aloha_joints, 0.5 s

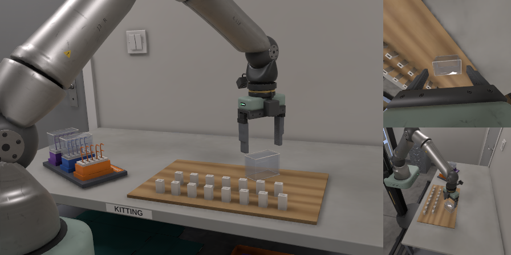R joints 27 39 0 86 0 55 -82, 561 -265 90, 0 0 -100, 81 -58 0, 96. Torso joints 520. Base. Camera -342 -499 359, 88 41 -23, 41 -91 -5
[0.467, 0.684, -0.007, 1.504, 0.009, 0.955, -1.427, 0.87, 0.520, 0.000, 0.000, 0.000]

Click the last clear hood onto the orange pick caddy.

[0.466, 0.729, -0.009, 1.533, 0.005, 0.877, -1.417, 0.87, 0.520, 0.000, 0.000, 0.000]
